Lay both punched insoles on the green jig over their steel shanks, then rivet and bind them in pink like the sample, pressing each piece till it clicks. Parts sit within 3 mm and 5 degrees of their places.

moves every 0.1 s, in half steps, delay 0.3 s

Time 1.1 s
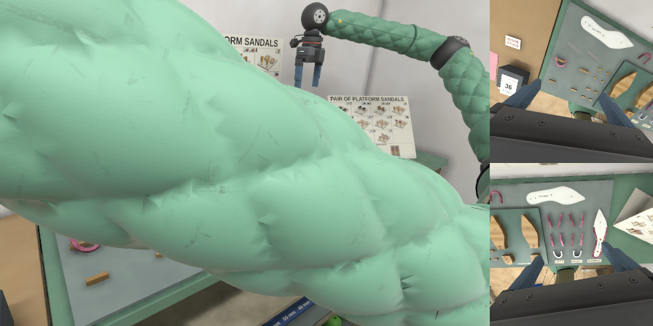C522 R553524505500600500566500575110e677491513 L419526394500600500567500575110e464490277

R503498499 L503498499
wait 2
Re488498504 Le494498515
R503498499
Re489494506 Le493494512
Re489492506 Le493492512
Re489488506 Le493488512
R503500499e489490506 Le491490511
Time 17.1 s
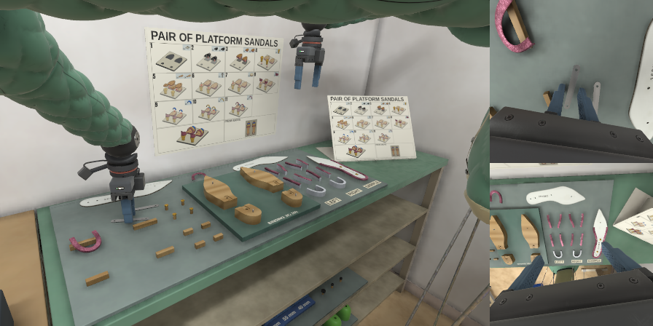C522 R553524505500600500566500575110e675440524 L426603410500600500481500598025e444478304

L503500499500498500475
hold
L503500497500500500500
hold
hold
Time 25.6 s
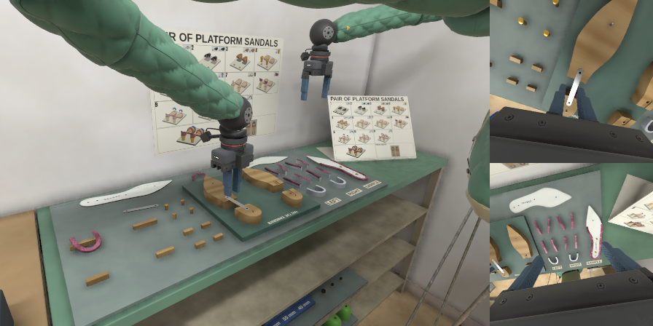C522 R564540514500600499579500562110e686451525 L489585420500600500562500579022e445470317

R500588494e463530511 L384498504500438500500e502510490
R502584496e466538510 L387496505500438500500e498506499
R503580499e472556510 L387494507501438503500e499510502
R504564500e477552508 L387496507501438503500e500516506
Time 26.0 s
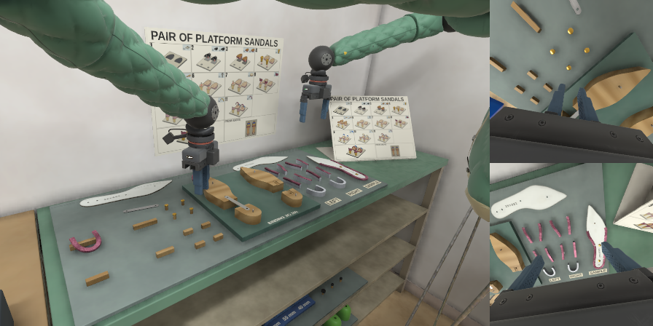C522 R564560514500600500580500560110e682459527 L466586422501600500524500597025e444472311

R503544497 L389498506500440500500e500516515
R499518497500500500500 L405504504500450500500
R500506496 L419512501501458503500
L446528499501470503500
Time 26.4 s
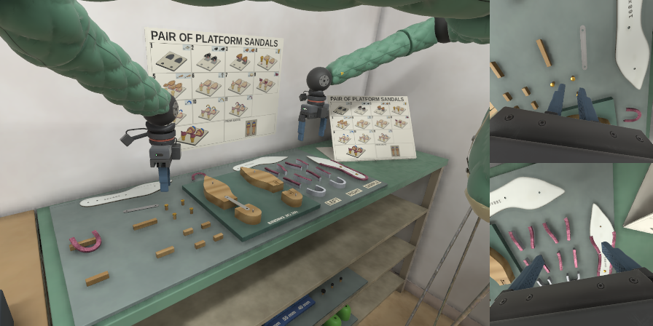C522 R565575515500600500580500560110e680467528 L441586424501600500478500598025e444473310

L470534500502482501500
L487534499
L496524498
L501512498
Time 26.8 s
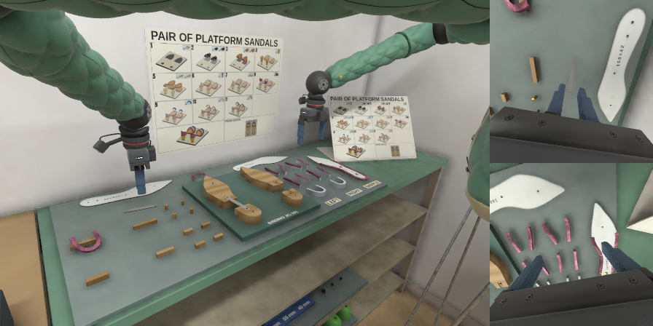C522 R565576514500600500580500560110e680468529 L428591424500600500455500589025e444478312

hold
hold
R501496498
hold
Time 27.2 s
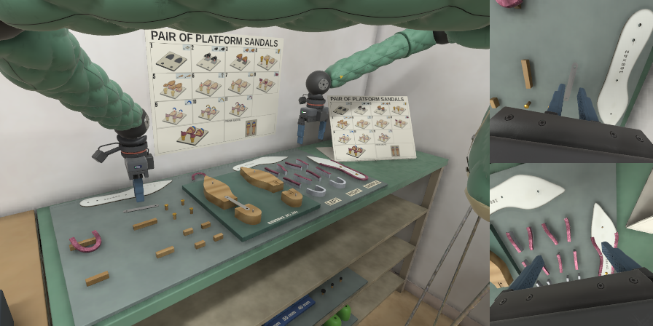C522 R565576514500600500580500560110e680467529 L428595425500600500455500589025e444480312

hold
hold
hold
R502494494 L503496499
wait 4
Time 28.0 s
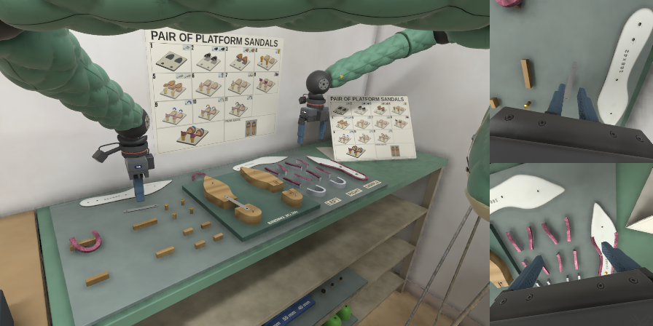C522 R565575514500600500580500560110e680467529 L428595425500600501455500589025e444480312

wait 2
L502498494e501504518
L503500493
L503504497
L502514496
L501524498
R499496497 L501530498
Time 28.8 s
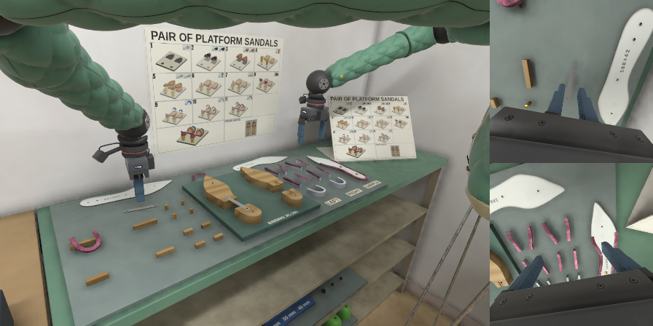C522 R565575514500600500580500560110e680467529 L428595424500600501455499589025e444480313

L502526496
L502520496
L502512496
hold
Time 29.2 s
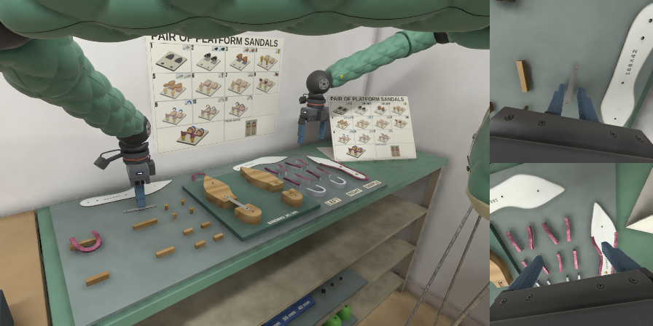C522 R565575514500600500580500560110e680467529 L428601424500600500455500589025e444483314

L499500497500500500500
L499500497500500500475
hold
hold
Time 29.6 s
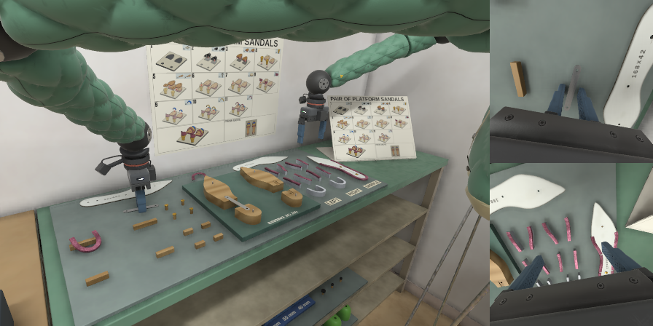C522 R565575514500600500580500560110e680467529 L428603424500600500455500589025e445484315

hold
hold
hold
L501492498
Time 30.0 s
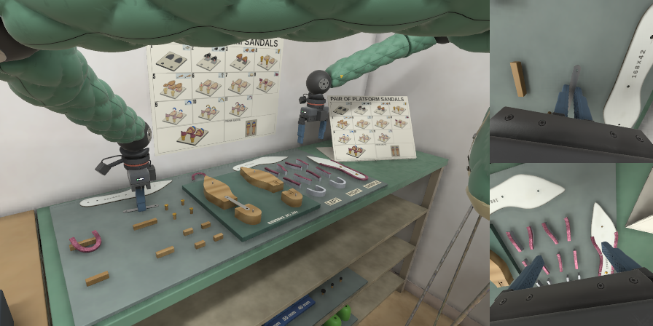C522 R565575514500600500580500560110e679467529 L428603424500600500455500589011e445484315

L505480498500502500500e500494515
L517450501500508500500e500476506
L534426506500514500500e499468502
L560422512500524500500e500466511
R503498497 L585440514498534499500
L602460521500544500500
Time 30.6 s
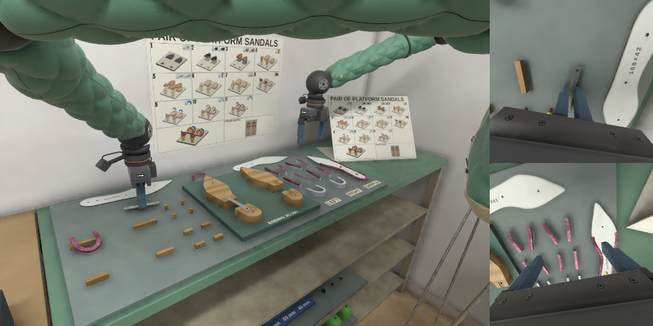C522 R564575514500600500580500560110e680467529 L431597425500600500459500591011e444478313

L607484523500546500500
Re480504502 L612496523500548500500e505502552
L614498523500548500500e506500554
L614498523501548498500e507504557
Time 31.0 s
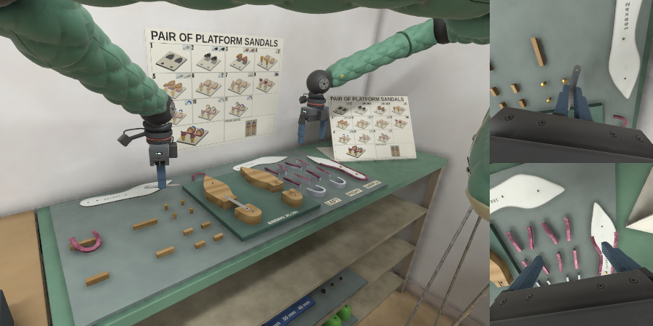C522 R565575514500600500580500560110e680467529 L449586429499600500485500599011e444474315

L613498521499548497500e509508562
L612494523500548500500e511508567
L614498522500548500500e513508573
L612498523500546500500e516504576
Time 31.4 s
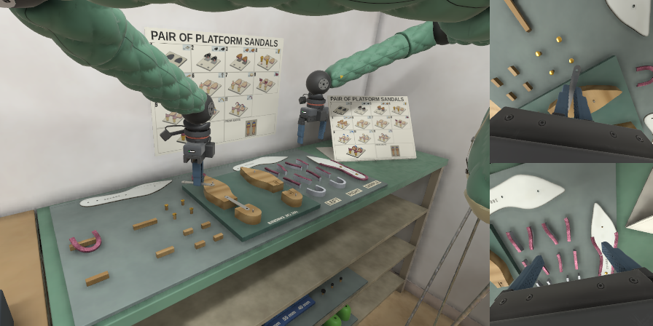C522 R565575514500600500580500560110e680467529 L474586434500600500520500598011e446472326

L612498523500546500500e519506579
L613500521500546500500e522514578
L612496523501548498500e526512582
L604500520501546498500e529510581
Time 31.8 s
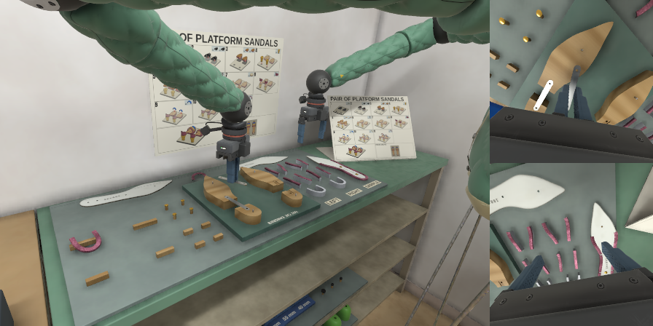C522 R565575514500600500580500560110e679467529 L498586439499600500554500584011e449472341

L593498517500540500500
L573506511500530500500
L553512509501520498500
L527514503501510498500
